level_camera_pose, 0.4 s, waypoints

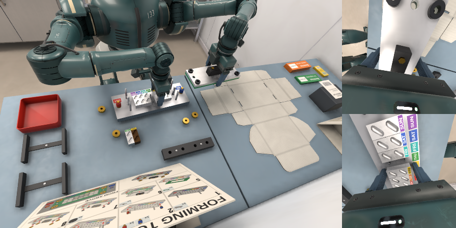R 28 553 447, 1 100 3, -37 -2 93, 69. L 257 481 531, 1 100 0, 39 0 -92, 88. Base. Camera 1440, 13 83 54, 99 -16 0
R507638362501600503463498593069 L564620383501600500539500408088 B500500500

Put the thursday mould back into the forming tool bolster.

R507636362501600502463498593070 L564620383501600500539500408074
